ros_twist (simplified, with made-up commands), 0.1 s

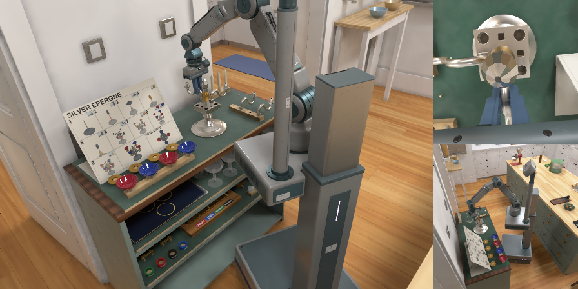R 513 243 195, -5 -2 -100, -42 91 0, 11. Base. Camera -857 609 839, 79 -25 -55, -34 -94 -7

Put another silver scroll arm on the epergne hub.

twist: {linear: {x: -0.003, y: -0.005, z: -0.022}, angular: {x: 0.00, y: 0.00, z: 0.00}}
gripper: {position: 0.000}
cmd_vel: {linear: {x: 0.000, y: 0.000}, angular: {z: 0.00}}
